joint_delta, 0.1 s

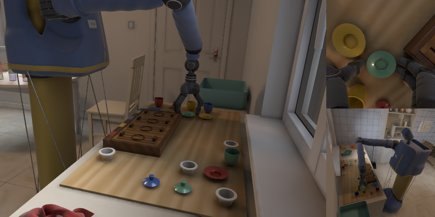R joints 97 16 -121 105 -60 -1 -33, 677 10 34, 0 0 -100, -86 -51 0, 89, tips 0 -57 177, 15 55 179, -15 55 178. Torso joints 753. Base. Camera 761 -1348 475, -16 94 -30, 98 18 4

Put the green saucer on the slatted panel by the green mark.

R500500500500500500500492t500504500i500496500m500495500 B500500500
